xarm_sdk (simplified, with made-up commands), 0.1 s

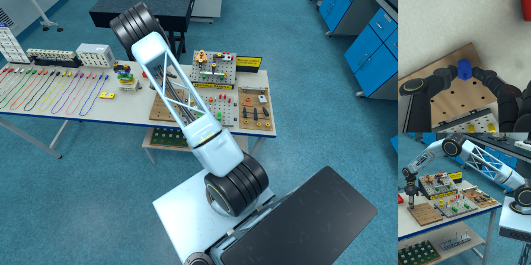R 864 -105 55, 2 -5 -100, 35 -93 6, 22, tips 0 -24 176, 30 122 160, 0 22 179, -30 120 161. Camera -2 165 876, 44 -29 -85, -55 -83 0
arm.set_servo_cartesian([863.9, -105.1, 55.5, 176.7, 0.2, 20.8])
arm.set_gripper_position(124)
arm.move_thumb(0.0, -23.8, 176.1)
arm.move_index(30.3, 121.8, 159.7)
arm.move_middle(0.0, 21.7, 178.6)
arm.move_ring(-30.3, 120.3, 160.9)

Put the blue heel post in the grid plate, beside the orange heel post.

arm.set_servo_cartesian([864.0, -105.1, 59.3, 176.7, 0.2, 20.8])
arm.set_gripper_position(29)
arm.move_thumb(0.0, -10.8, 171.1)
arm.move_index(30.3, 119.8, 161.7)
arm.move_middle(0.0, 1.6, 170.6)
arm.move_ring(-30.3, 119.3, 160.9)
